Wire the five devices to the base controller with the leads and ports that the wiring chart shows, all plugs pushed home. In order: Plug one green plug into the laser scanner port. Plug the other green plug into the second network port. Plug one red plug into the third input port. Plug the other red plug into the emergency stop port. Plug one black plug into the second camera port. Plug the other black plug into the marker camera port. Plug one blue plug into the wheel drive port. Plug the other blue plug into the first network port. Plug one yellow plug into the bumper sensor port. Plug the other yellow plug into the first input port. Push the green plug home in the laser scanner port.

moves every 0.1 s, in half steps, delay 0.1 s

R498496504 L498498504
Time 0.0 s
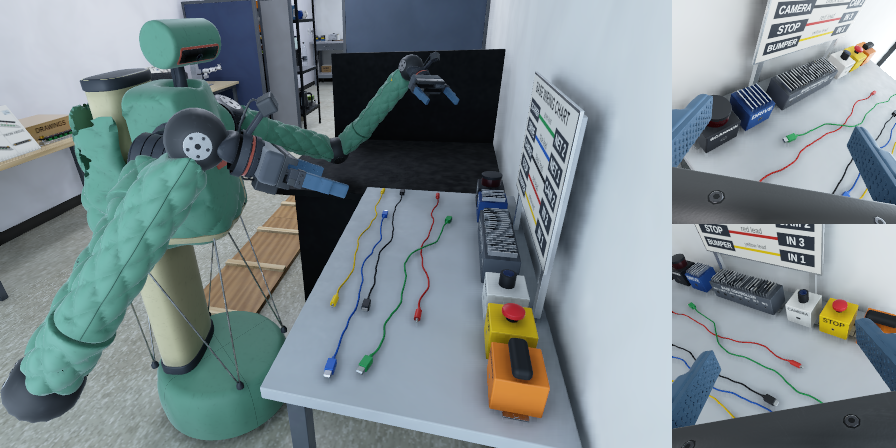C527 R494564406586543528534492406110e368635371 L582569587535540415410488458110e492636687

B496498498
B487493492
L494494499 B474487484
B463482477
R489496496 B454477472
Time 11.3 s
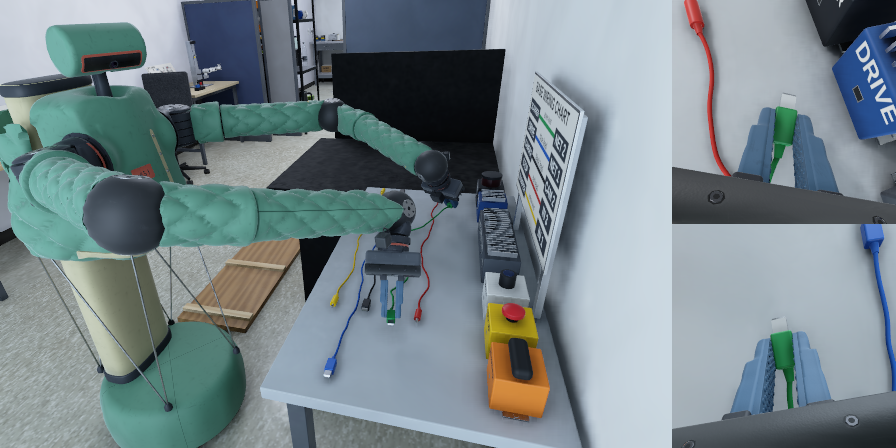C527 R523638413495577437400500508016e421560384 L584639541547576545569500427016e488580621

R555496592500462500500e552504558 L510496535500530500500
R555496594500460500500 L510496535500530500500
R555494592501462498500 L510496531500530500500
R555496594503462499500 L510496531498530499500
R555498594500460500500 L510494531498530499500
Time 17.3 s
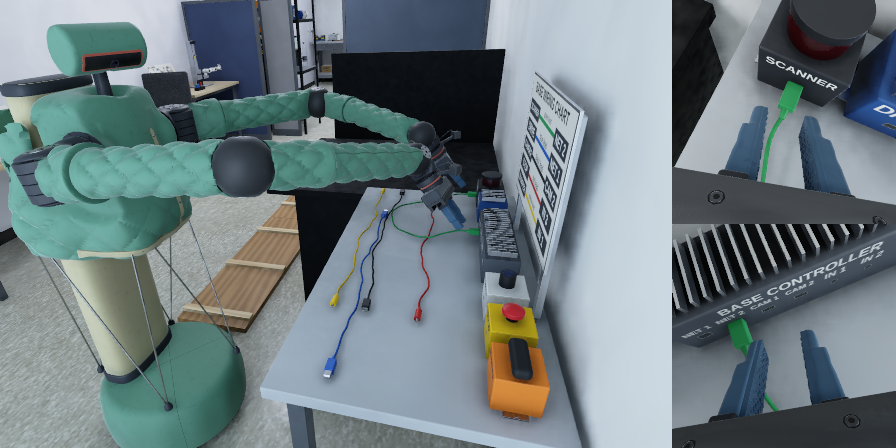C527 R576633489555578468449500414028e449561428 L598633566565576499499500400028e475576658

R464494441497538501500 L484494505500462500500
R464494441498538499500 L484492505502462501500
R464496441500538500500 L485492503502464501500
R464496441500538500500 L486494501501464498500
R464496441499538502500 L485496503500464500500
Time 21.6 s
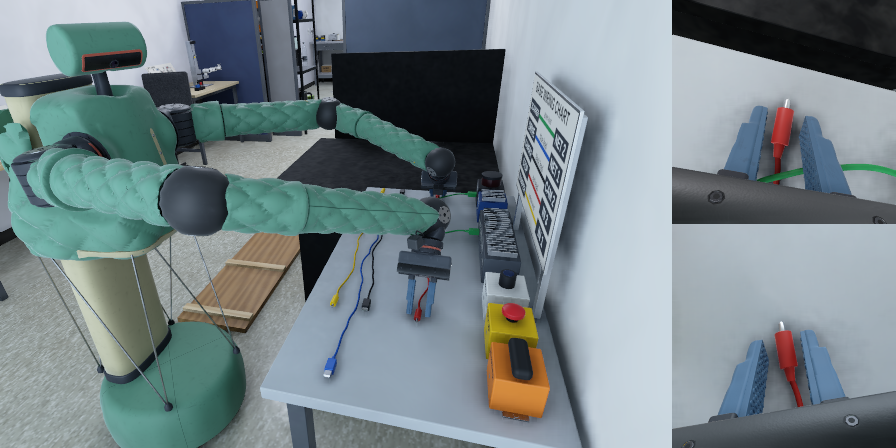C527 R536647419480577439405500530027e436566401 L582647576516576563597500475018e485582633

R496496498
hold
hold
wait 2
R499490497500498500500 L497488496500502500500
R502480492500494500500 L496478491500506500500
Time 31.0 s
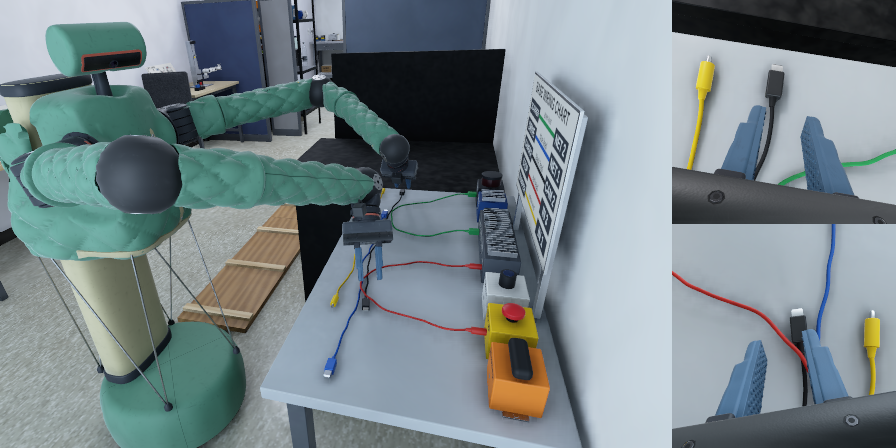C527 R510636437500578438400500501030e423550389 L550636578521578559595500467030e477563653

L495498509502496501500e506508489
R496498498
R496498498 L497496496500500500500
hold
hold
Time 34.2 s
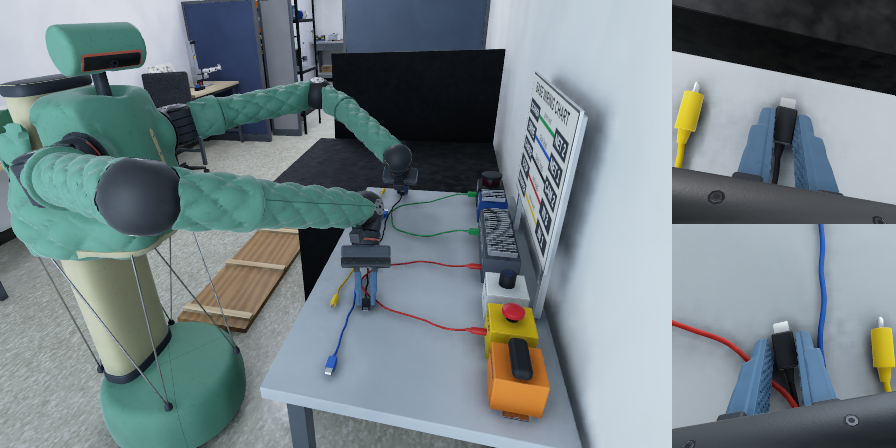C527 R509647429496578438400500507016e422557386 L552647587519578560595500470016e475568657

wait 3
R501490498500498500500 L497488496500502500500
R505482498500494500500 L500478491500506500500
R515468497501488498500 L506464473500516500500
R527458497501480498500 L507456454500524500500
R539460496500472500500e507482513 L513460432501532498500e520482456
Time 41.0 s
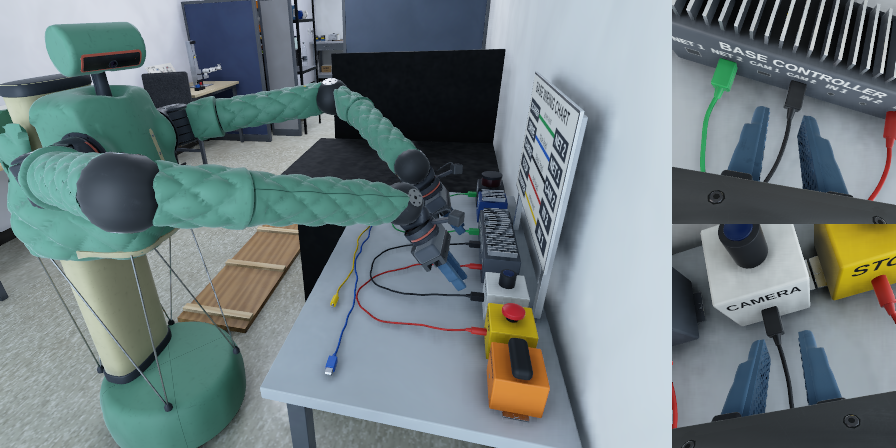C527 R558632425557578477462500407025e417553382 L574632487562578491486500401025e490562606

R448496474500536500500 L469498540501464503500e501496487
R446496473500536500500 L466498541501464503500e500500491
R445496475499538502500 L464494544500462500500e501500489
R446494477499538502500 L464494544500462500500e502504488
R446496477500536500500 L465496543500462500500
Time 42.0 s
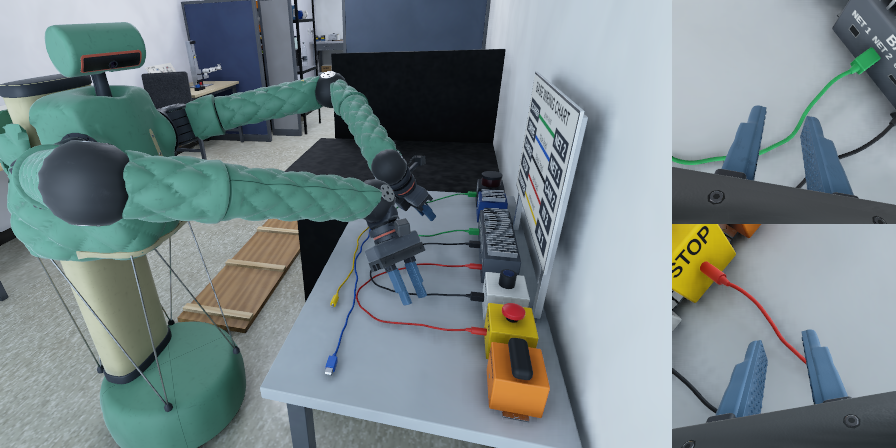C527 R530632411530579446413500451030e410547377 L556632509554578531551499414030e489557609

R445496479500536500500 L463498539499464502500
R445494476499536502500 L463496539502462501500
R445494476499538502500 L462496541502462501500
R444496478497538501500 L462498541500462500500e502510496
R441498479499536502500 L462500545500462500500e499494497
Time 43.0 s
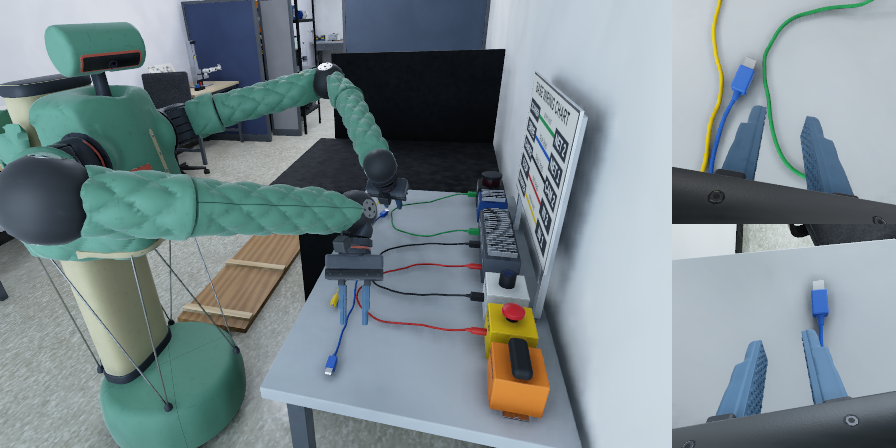C527 R497635397491579439401501515030e399550368 L534635532523579558593499464030e486551616

R460508485499518502500 L470514534499480502500e500504504
R481502494e507506504 L485504519
R491500500500504500500 L493498505
hold
hold
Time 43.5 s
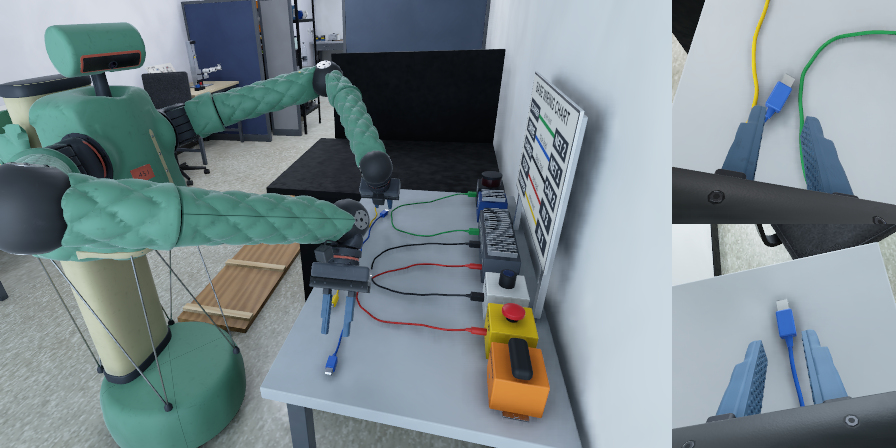C527 R492636395485579440403500524030e397551366 L530637536517579559596500473030e486550619

R498500499 L497498505500506500497
R497506494 L495500509500514500497
R495514488 L493502512500524500500
R493520484 L492506514500530500500
R492524482 L493508517500530500500
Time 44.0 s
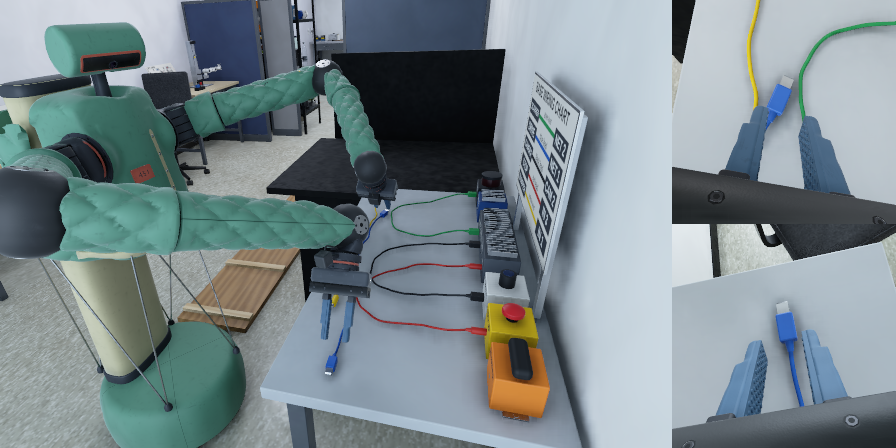C527 R491640392485578440403500524030e396553365 L529638538526579556591500458027e485549623

R494524483 L496512516500528500500
R495522484 L503518520500520500500
R494518485 L510526524500510500500e502516508
R495514488 L510530524e504518500
R497508494 L509526521
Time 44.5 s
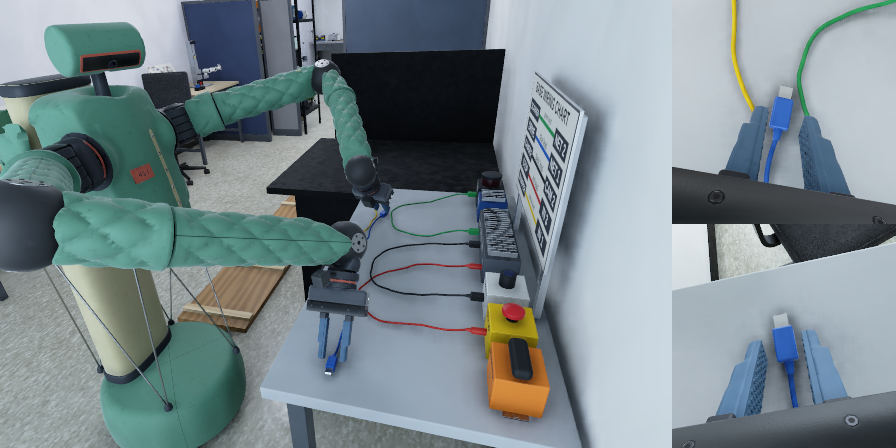C527 R490646388485578440403500524030e394556363 L530644543534579552583500445027e484550628

R497504496 L506518515
R496500498 L504508509
hold
R497498501
R499496502500502500470 L498496504500500500473
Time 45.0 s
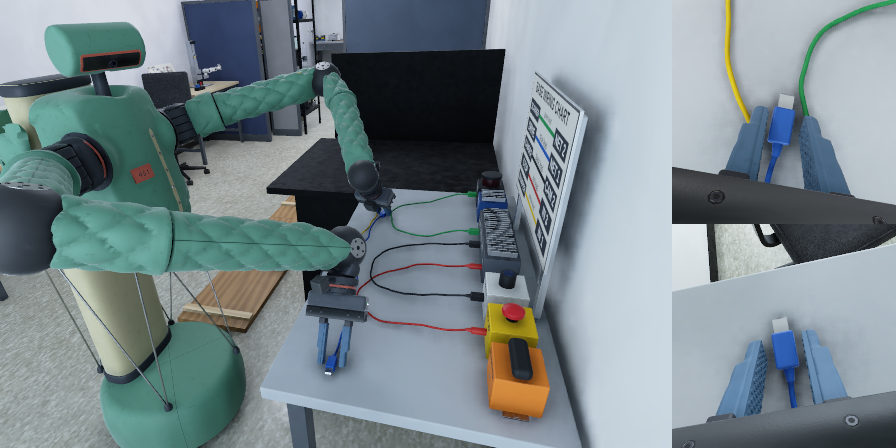C527 R490647387485579440403500524030e394556363 L531647545534579552583500445027e484552629

hold
R499496502
hold
hold
hold
R500488504500498500500 L499494502
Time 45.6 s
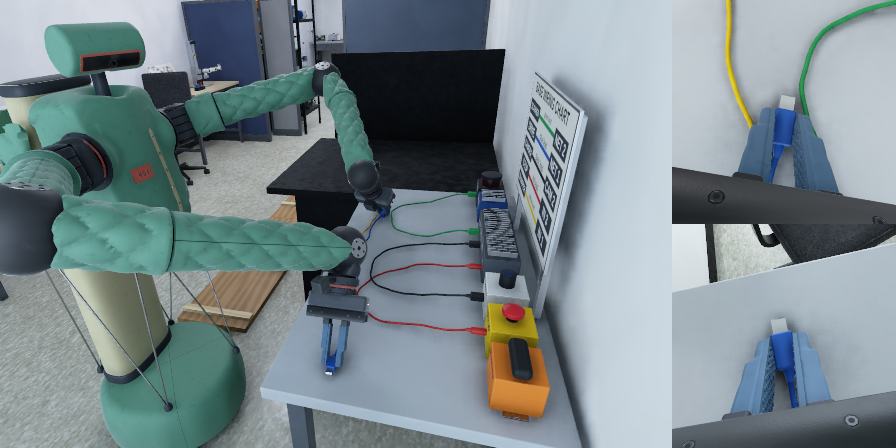C527 R490647387485579440403500525016e394556363 L531646545534579552583500445016e484552629

R504478509500494500500 L502488501498502499500
R515464522500486500500 L511474501498508499500
R527454538500478500500 L519466503500514500500
R545458559498472499500e545482534 L530462503500520500500
R556474576498470499500e560486544 L538468502500526500500
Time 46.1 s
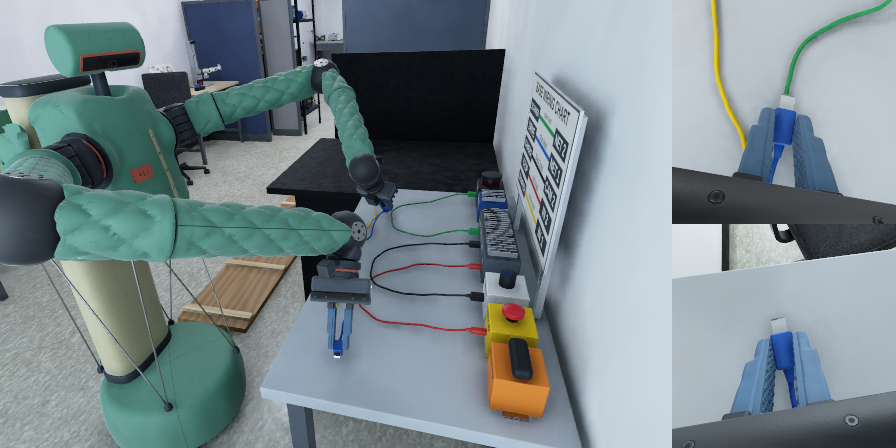C527 R496639394494579438400500509016e397552366 L535640545539579548578500437016e482549632

R562488587500468500500e568494551 L544478503500528500500
R566494591500466500500e570498555 L546488503500530500500
R568496592500466500500 L547492501498530499500
R568496592500466500500 L546494503498530499500
R565496590501468498500 L544496503498530499500e500506504
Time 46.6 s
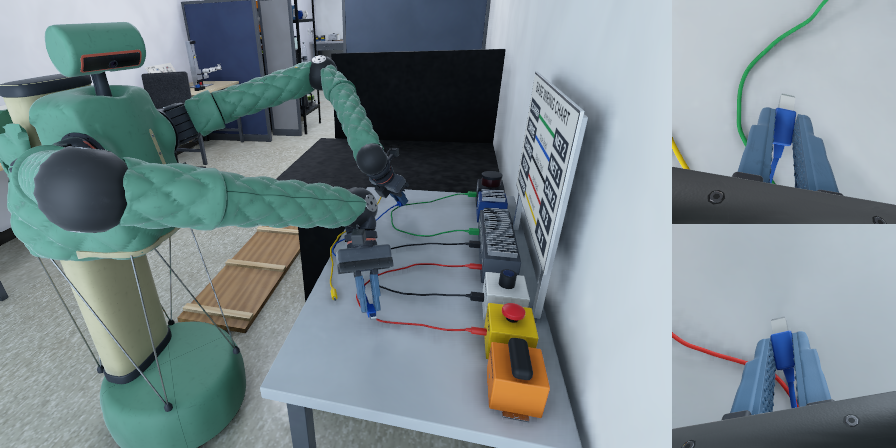C527 R514638417512578439402499480016e412550378 L548638545550579536559500419016e480547637

R567494594501466498500 L545494502501530498500e500506504
R566494591501466498500 L546494500500528500500e502512505
R566496591501466498500 L546494500498528499500
R565496590500468500500e557510563 L544494499498528499500
R566496591500466500500e556512565 L544494499501530498500
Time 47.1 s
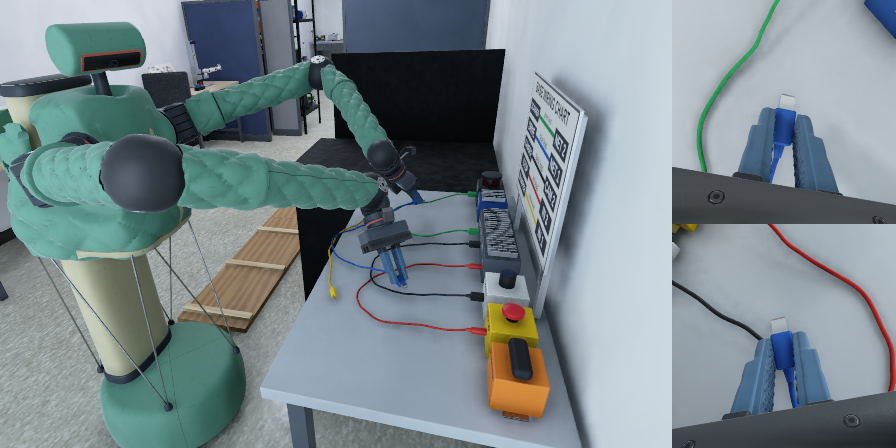C527 R532638442530578446413499451016e426550393 L561637545557579522535500406016e479548641

R565494593501466498500e555516567 L544494499500530500500
R564496592501468498500e549518564 L543494501498530499500
R565496590501466498500 L544494499498530499500
R565494590501466498500 L542494498498528499500
R565496590501466498500 L542496498500528500500
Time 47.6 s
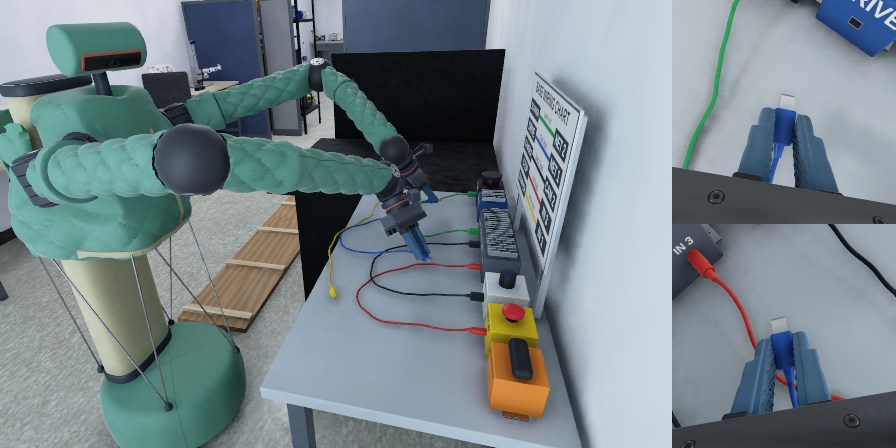C527 R550637467545578457432499427016e438551408 L573637545561579505509500400016e478550646

R565496593501466498500e546528571 L542496498501530498500e506516494
R565494593501466498500e544526574 L542494498501530498500e507516492
R564492592501468498500e542530573 L540492497498528499500e508520490
R564494592501466498500e539538574 L539496496498526499500e511522488
R562498591500468500500e538542576 L536500492500524500500
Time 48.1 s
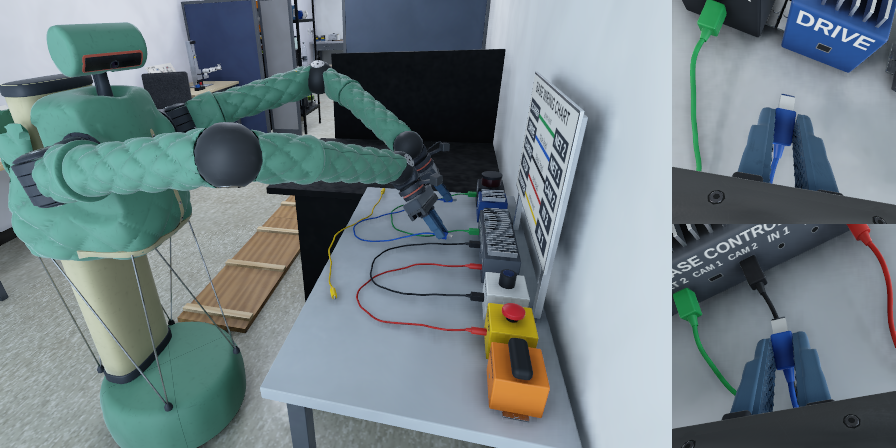C527 R568637492556578473457499410016e447555425 L585637545561579489483500402016e477552647

R559502583501472498500e539548578 L530508482500518500500
R558506573501476498500e535548578 L523512474500512500500
R547514551501484498500 L516514475
R539514533 L513508475
R525512513 L507504483
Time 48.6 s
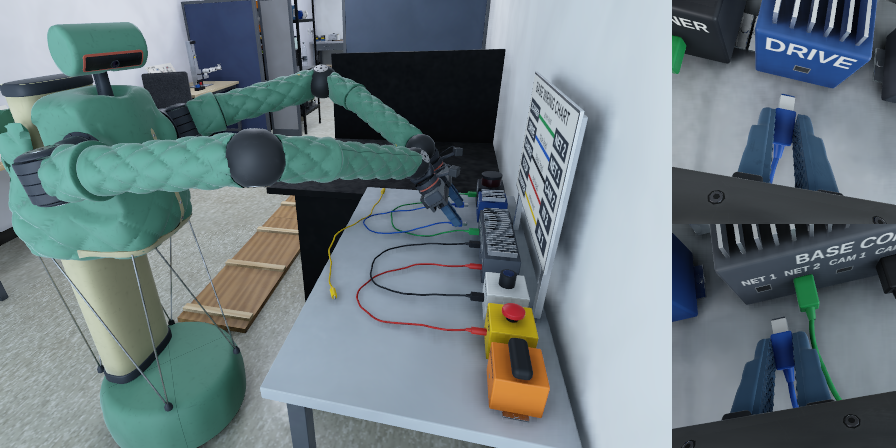C527 R583641510560579483473500404016e454563441 L592640540559579483473500404016e481555641

R513504501 L504500493
hold
R499496497
hold
hold
hold
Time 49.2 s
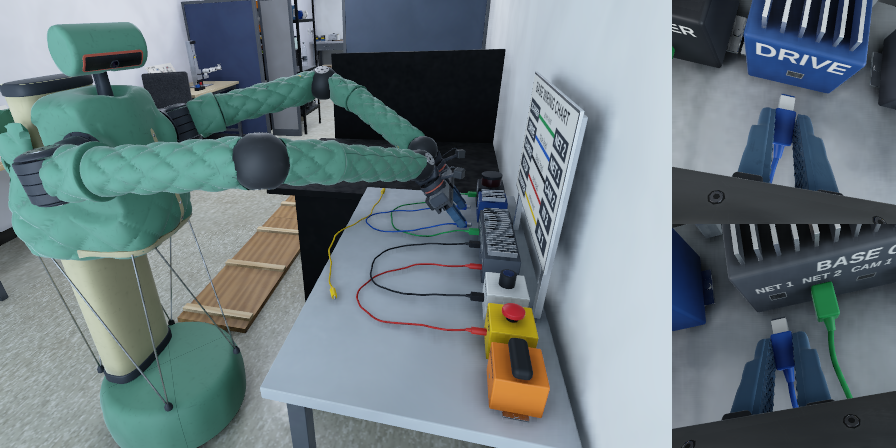C527 R585642510560578483473500404016e454564443 L593641539559579484473500404016e481556640

hold
R496496498 L496496498
R496496495 L496494495
hold
R497496496
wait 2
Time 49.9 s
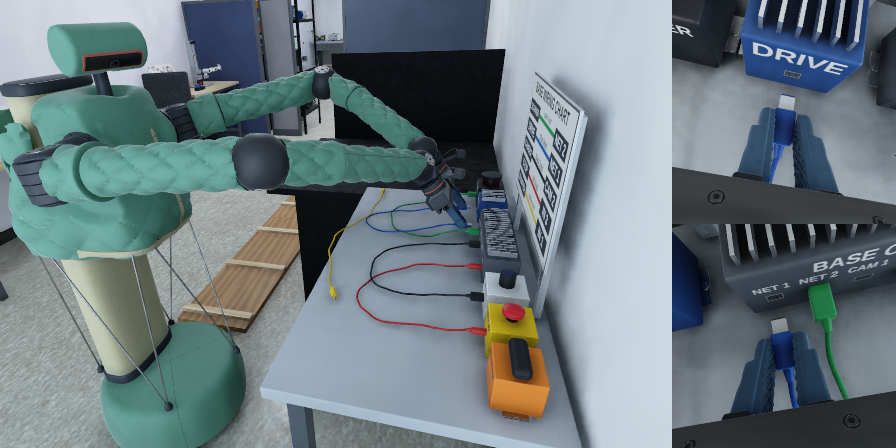C527 R585642509560578483473500404016e454564443 L592641538559579484473500404016e481556639

R509496496 L509496496
R520496493 L521496491
R521496491 L522498489
R516496493 L517496494
R513494493 L514494496
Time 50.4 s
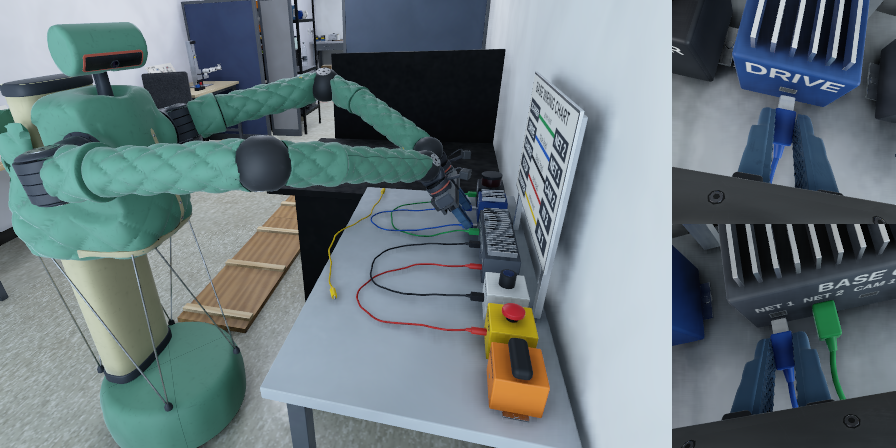C527 R589642508560578483473500404016e455566445 L597641537559579484473500404016e483557636

R514494496 L515492494
R520496493 L518496492
R523496492 L523496492499500497500
R520496493 L517496494
R514496496
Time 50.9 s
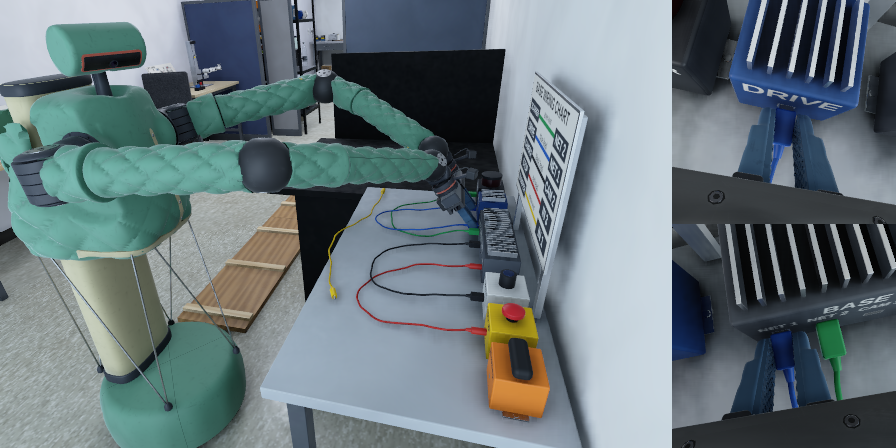C527 R592641507558579483473499404016e456569449 L600641536558580484474500404016e484559633

R501496498 L504498497
R494496499 L493498501499500497500
R493496501501498498500 L491498500
hold
R494496499
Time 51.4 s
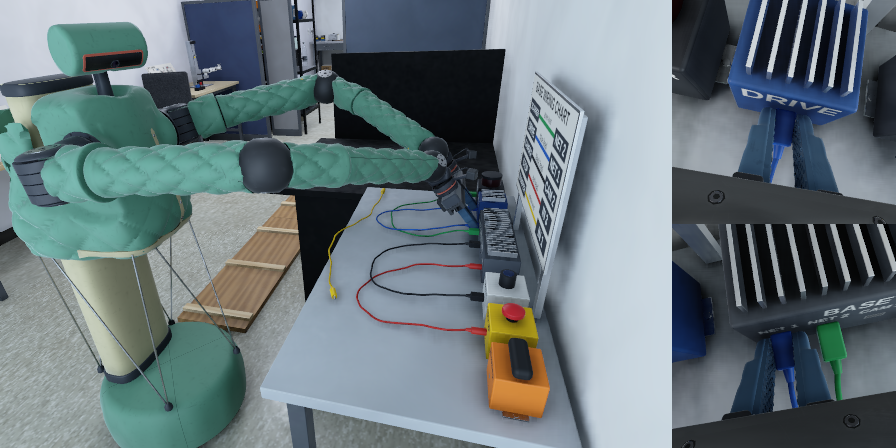C527 R592642507560579484474500404016e456568447 L600641536560579484474500404016e484558634

hold
R494496499500500500510 L494496499501500503510
R494496499500500500509 L493496501501500503509
hold
hold
R496494500 L494496499
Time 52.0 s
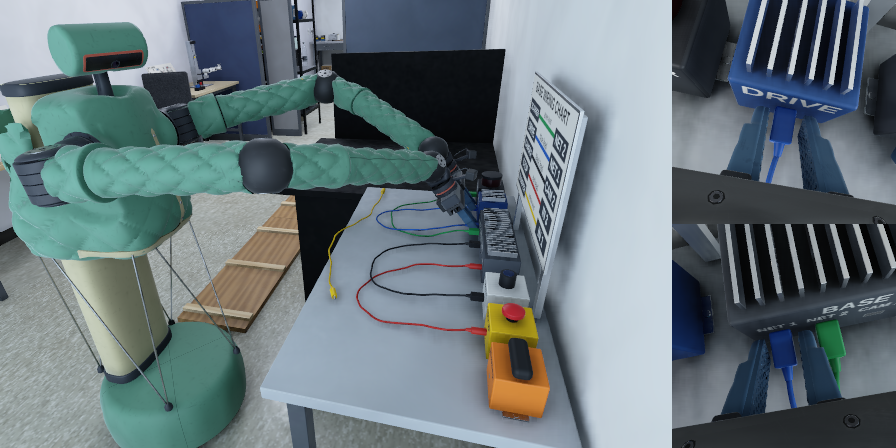C527 R592642507560578484474500403025e456568446 L600641536559579484474500404025e483558634

R490488501 L488486500e505504487
R483476502 L479474505e499494497
R470462501 L466458516
R455456498500502500500 L458452527501496498500
R443462483500506500500 L457462536500488500500
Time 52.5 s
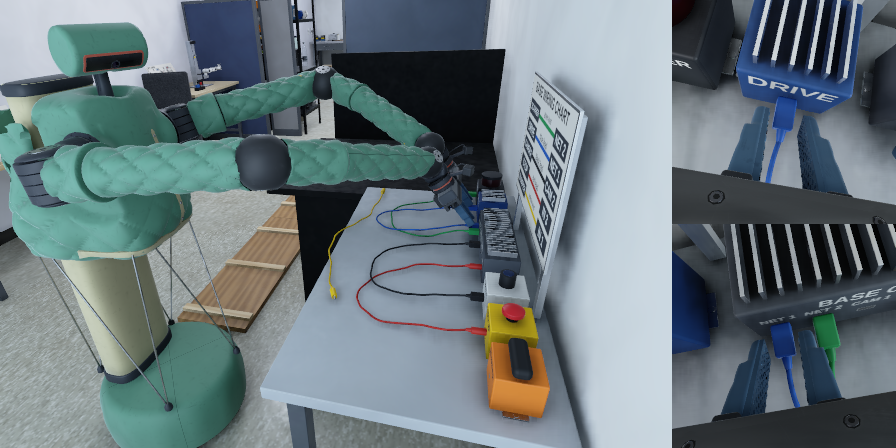C527 R588637508560578484474500404025e454562441 L595635539559579484474500403025e480553640

R436474467501510503503e487476465 L460480540500480500503
R428490452501518503500e484480459 L461494538500470500500
R420494447502526501500 L458496534500464500500
R414498444500528500500 L457498533502462501500
R414496444499528502500 L455496532502462501500
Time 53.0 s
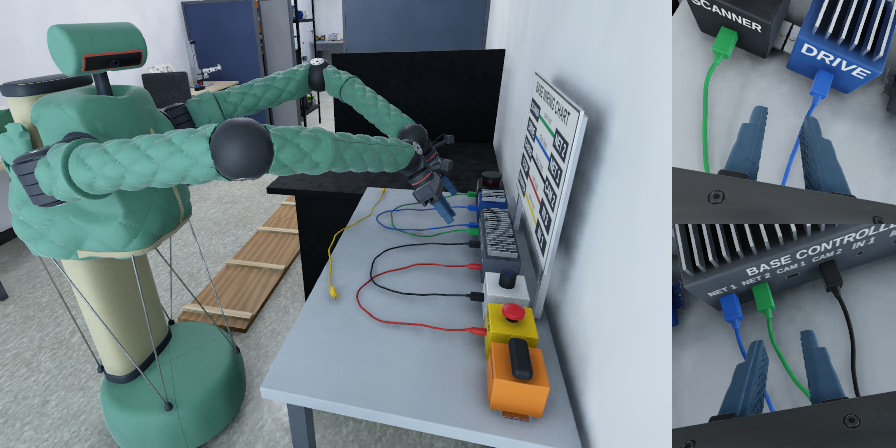C527 R569632498557579475459501409028e447552426 L584632549561579498498500400028e477549647

R412498445501530503500 L455496532500462500500e504494489
R410496444501532503500 L454496534500460500500
R412496445499530502500 L455496532502462501500
R411500442499530502500e477492462 L452498533502460501500
R411498442500530500500e478492465 L453496531502460501500
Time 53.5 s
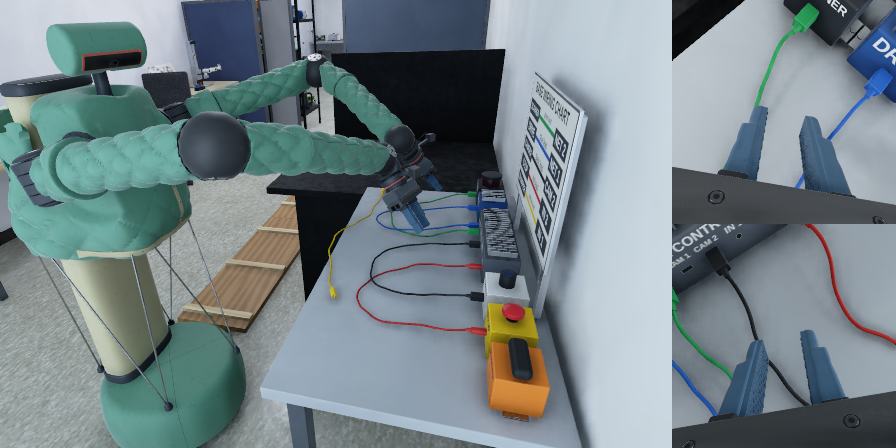C527 R546632484548579461437500422028e439547413 L573632558558579520532500405028e475546648

R410496444500532500500e477496462 L450496532502460501500
R409498445501532503500e477500462 L453494531500462500500
R410498444501532503500 L453496531500462500500
R410498444499530502500 L451498530502460501500
R413500447499530502500 L451496530502460501500e507504488
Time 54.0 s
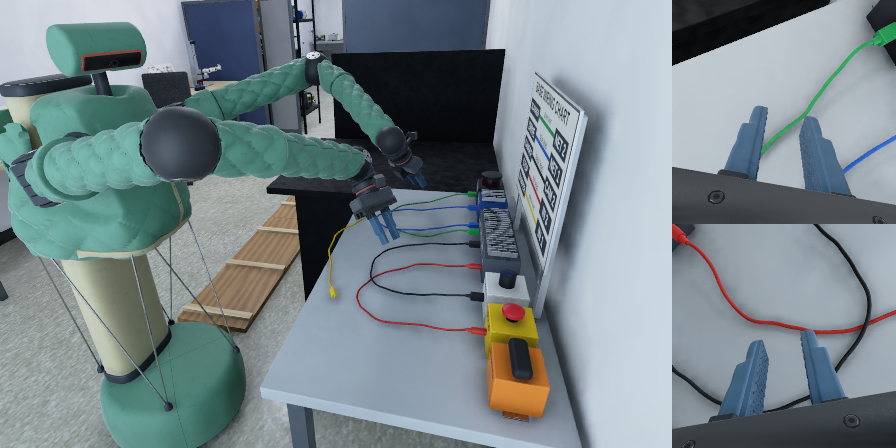C527 R523631469536579450418501442028e430543400 L561631567548579539564499423028e474545649

R416506449501530503500 L451498530500462500500e506502489
R420508451501530503500 L450498532500462500500
R422510455499530502500 L444502535501460503500
R426514457499530502500e482514474 L438506539501460503500
R431514460500530500500e482514474 L432514540500462500500
